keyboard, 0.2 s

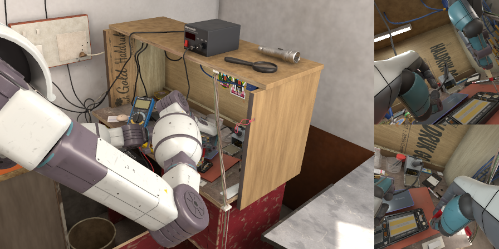R 81 737 1161, 3 100 8, 98 -4 21, 0, tips 22 44 152, 24 70 155, 9 56 79. L 44 765 1285, 73 65 21, -57 75 -34, 0, tips 24 -45 133, 27 -72 136, 9 -54 92. Base. Camera 1592, 1 47 88, 100 -3 0

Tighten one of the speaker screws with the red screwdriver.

R> a1 s1 e18
